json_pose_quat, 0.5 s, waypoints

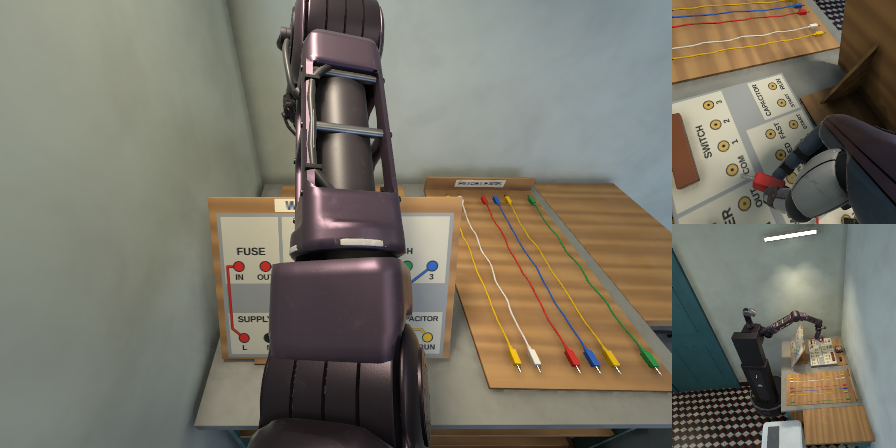R 157 -662 167, 6 -47 -88, -66 64 -39, 2, tips 13 28 104, 14 47 106, 6 38 53, -9 35 47, -18 35 43. Base. Head -80 42. Camera 64 -86 573, 13 -73 -67, -98 -17 0
{"arm": {"position": [0.157, -0.662, 0.167], "rotation": [0.060, 0.351, -0.903, 0.239], "gripper": 0.002, "thumb": [0.013, 0.028, 0.104], "index": [0.014, 0.047, 0.106], "middle": [0.006, 0.038, 0.053], "ring": [-0.009, 0.035, 0.047], "little": [-0.018, 0.035, 0.043]}, "base": [0.000, 0.000, 0.000], "head": [-1.396, 0.734]}

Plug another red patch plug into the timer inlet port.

{"arm": {"position": [0.260, -0.623, 0.250], "rotation": [-0.137, 0.222, -0.919, 0.295], "gripper": 0.000, "thumb": [0.015, 0.043, 0.099], "index": [0.016, 0.032, 0.100], "middle": [0.006, 0.038, 0.052], "little": [-0.018, 0.034, 0.044]}}
